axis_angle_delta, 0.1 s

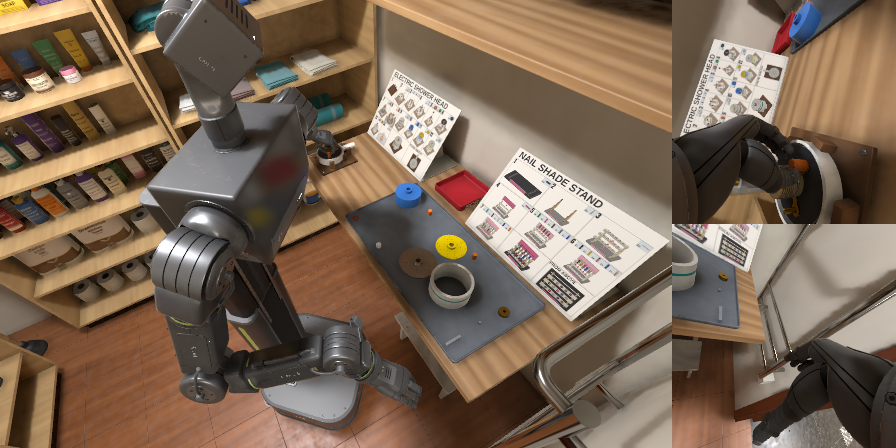R 380 -199 138, 0 0 -100, 100 0 0, 81, tips 13 -10 103, 18 89 104, 3 90 105, -11 90 102, -24 88 86. L -37 656 85, -6 35 -93, -98 -22 -2, 18, tips 13 -24 104, 20 -54 105, 5 -54 105, -9 -35 53, -18 -33 49. Base. Camera 399 -407 925, -26 60 -75, 96 27 -11

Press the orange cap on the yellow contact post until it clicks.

right position: 0.0 0.0 0.0; thumb: 0.0 0.0 0.0
left position: -0.1 0.1 0.6; rotation: -0.01 0.48 -0.88 2.3; gripper: 0.9; thumb: 0.0 -0.5 0.0; index: 0.0 0.4 0.0; middle: 0.0 0.5 0.0; ring: 0.0 0.1 0.2; little: 0.1 0.0 0.0
base: 0.0 0.0 0.0
